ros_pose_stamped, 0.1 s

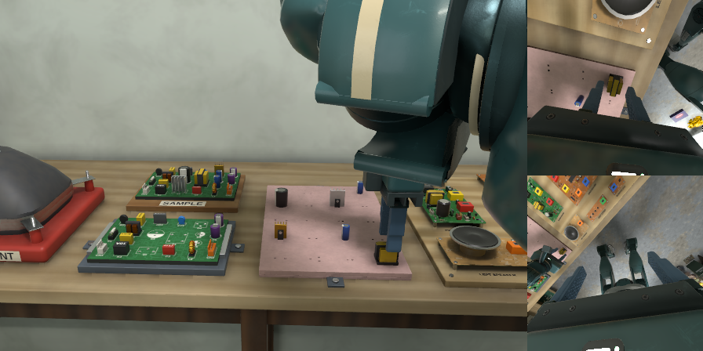R 351 -27 372, 0 0 -100, 0 -100 0, 110. L 316 292 44, 0 0 -100, -86 -51 0, 40. Base. Camera -282 120 372, 78 52 -36, 55 -83 0
right_pose: {position: {x: 0.3514, y: -0.0271, z: 0.3719}, orientation: {x: -1.000, y: 0.001, z: 0.000, w: 0.001}}
right_gripper: {position: 0.1100}
left_pose: {position: {x: 0.3156, y: 0.2918, z: 0.0444}, orientation: {x: -0.870, y: 0.493, z: -0.002, w: 0.000}}
left_gripper: {position: 0.0398}
base: {forward: 0.0000, left: 0.0000, turn_left: 0.000}

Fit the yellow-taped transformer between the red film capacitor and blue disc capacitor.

right_pose: {position: {x: 0.3515, y: -0.0270, z: 0.3719}, orientation: {x: -1.000, y: 0.000, z: 0.000, w: 0.001}}
left_pose: {position: {x: 0.3151, y: 0.2940, z: 0.0274}, orientation: {x: -0.870, y: 0.493, z: -0.002, w: 0.000}}
base: {forward: -0.0001, left: -0.0001, turn_left: 0.000}
